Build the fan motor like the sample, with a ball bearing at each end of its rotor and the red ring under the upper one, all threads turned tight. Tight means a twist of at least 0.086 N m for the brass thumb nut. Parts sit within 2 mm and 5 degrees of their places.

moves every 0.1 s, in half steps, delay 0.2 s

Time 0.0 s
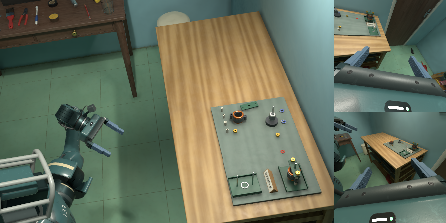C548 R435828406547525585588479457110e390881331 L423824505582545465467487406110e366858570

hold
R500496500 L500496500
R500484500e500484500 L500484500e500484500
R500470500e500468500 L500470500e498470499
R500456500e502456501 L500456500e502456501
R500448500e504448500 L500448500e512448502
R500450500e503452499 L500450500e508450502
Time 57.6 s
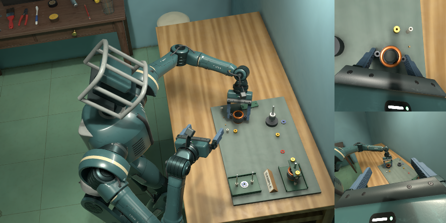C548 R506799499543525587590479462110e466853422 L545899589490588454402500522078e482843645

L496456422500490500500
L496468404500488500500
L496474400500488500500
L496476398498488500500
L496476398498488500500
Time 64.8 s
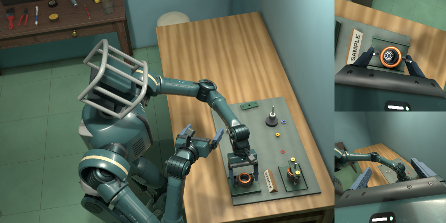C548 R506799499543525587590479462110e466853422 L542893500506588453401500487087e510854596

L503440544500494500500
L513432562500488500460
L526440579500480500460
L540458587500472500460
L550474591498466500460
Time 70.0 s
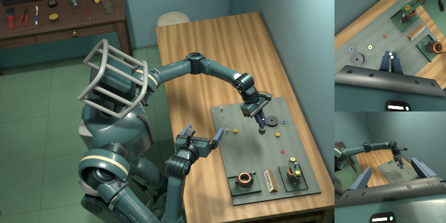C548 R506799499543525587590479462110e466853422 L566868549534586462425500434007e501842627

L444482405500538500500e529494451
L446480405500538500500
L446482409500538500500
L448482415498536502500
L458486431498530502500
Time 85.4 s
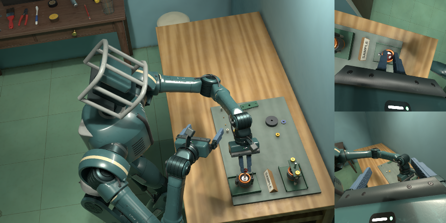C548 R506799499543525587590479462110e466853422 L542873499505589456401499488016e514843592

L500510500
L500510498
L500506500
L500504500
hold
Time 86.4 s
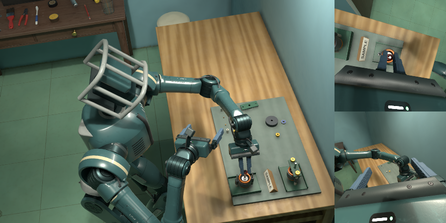C548 R506799499543525587590479462110e466853422 L542876499505589455401500488016e514845593

L500536500
L500520500
L500506500
hold
hold
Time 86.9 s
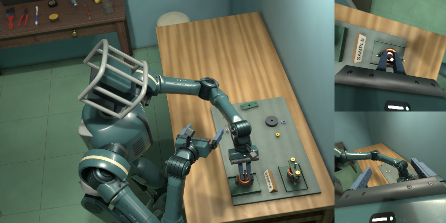C548 R506799499543525587590479462110e466853422 L542885499505589455401499487017e512849593

L500500500500500500510
L500500500500500500507
hold
hold
L500486506
L498462518
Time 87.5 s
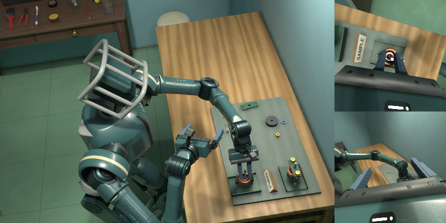C548 R506799499543525587590479462110e466853422 L542885499505589455401499488024e512849593

L501438536500498500500
L507424554500494500500
L520436568500484498523
L540464581498474498500
L554496585498466498500
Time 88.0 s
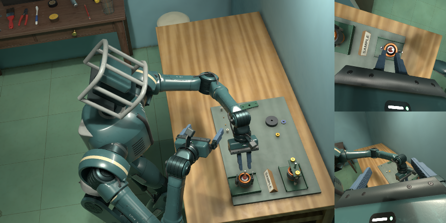C548 R506799499543525587590479462110e466853422 L543874507506589456401500485024e513844599

L562518583498464498500
L562530577498462498500
L562534577498462498500
L562534579498462498500
L562532579498462496500
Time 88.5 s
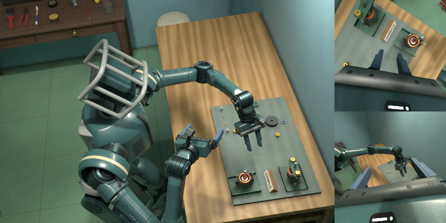C548 R506799499543525587590479462110e466853422 L556872528521588458410501457042e508843614

L562532579500462496500
L560532579500462498500
L560532579498462498500
L560532579498462496500
L560532579498460496500
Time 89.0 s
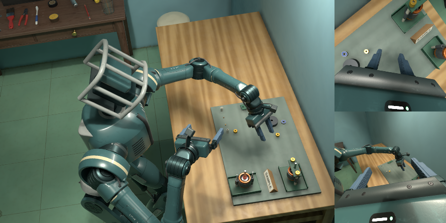C548 R506799499543525587590479462110e466853422 L572880547535587465428502431047e503845622

L558532579498462496500
L558532579498462496500
L558530577500462498500
L548528567500468498500
L537520551500476498500
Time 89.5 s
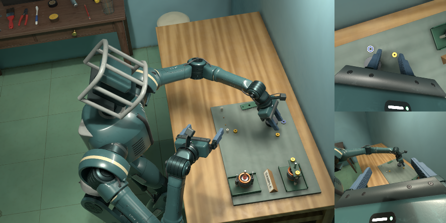C548 R506799499543525587590479462110e466853422 L590890570548585479460501409047e501847624

L523512533500484498500
L512504514500492498500
hold
hold
hold
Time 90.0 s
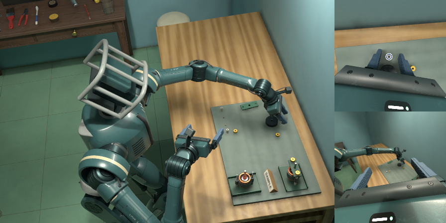C548 R506799499543525587590479462110e466853422 L599894581552585489478500402047e502848621

hold
L500502500
hold
L500502500
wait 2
L500512500500500500490
L500524498
L498530498
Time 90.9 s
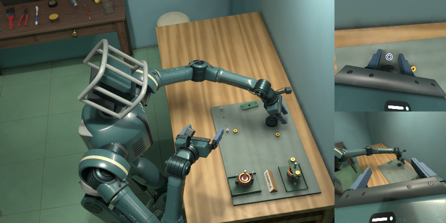C548 R506799499543525587590479462110e466853422 L599895581552584489478500402047e502848621

L498524500
L500514502
hold
L500500500
L500500500498500500473
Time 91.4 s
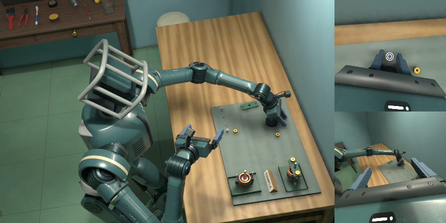C548 R506799499543525587590479462110e466853422 L599900581552584489478500402037e502850620

hold
hold
hold
hold
hold
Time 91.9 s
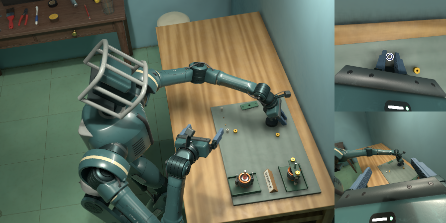C548 R506799499543525587590479462110e466853422 L599900581552584488478499402021e502850621

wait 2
L498472496500502500500
L492444488500506500500
L475432461500518500500
L458442435500528500500
L448458421500536500500
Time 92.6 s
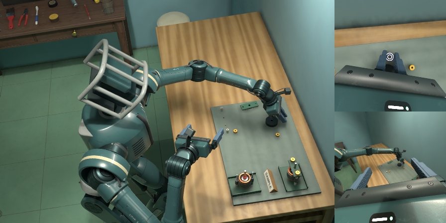C548 R506799499543525587590479462110e466853422 L597893579552584486475500403020e502848622

L442472415500538500500
L440478413500540500500
L440480413498540502500
L440480413498540502500
L440480413500540500500
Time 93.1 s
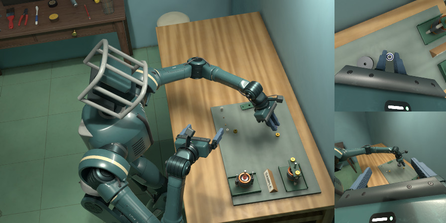C548 R506799499543525587590479462110e466853422 L582884558545584470445501417020e501846624

L438480413500540500500
L438480413500538502500
L438480415500538502500
L438478415498540500500
L438478415498540500500
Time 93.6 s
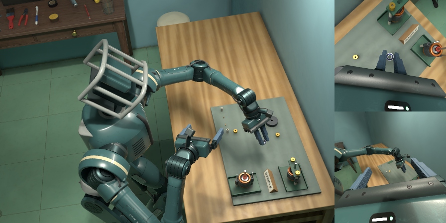C548 R506799499543525587590479462110e466853422 L565878535531584457419500442020e504846620

L438478415500540502500
L438480417500538502500
L442480423498536500500
L451486439498530500500
L465488455500522500500
